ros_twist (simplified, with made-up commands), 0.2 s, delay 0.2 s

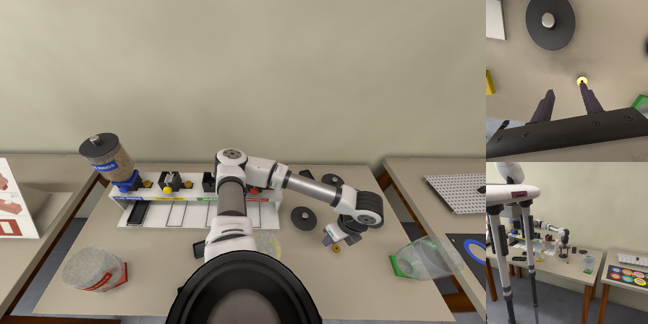R 466 -301 97, 0 1 -100, 37 -93 -1, 48. Base. Head 1 49. Camera 248 1 735, 66 1 -75, 1 -100 0

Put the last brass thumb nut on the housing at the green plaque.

twist: {linear: {x: -0.009, y: -0.037, z: -0.036}, angular: {x: -0.01, y: 0.01, z: 0.01}}
gripper: {position: 0.048}
cmd_vel: {linear: {x: 0.000, y: 0.000}, angular: {z: 0.00}}
head: {pan: 0.00, tilt: 0.00}
